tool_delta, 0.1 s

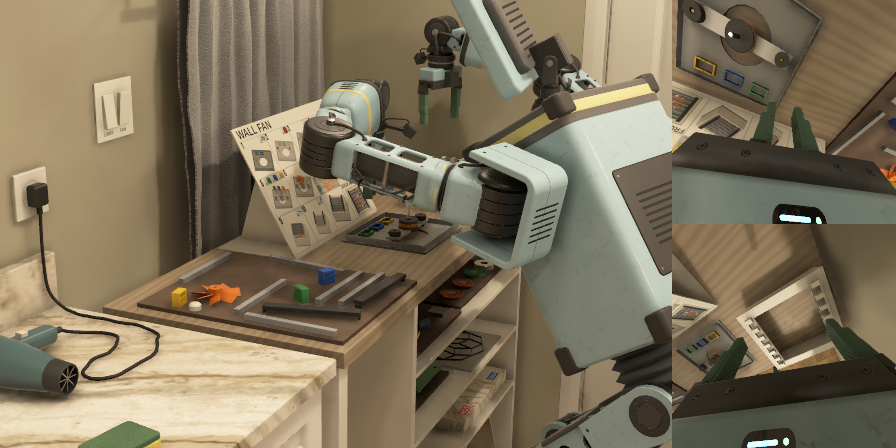R 256 492 2605, 0 100 0, 69 0 72, 110. L 73 585 2228, 1 100 0, -23 1 -97, 23. Base. Camera 706, 0 28 96, 100 0 0

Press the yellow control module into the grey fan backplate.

R500500500 L473547498499501482500
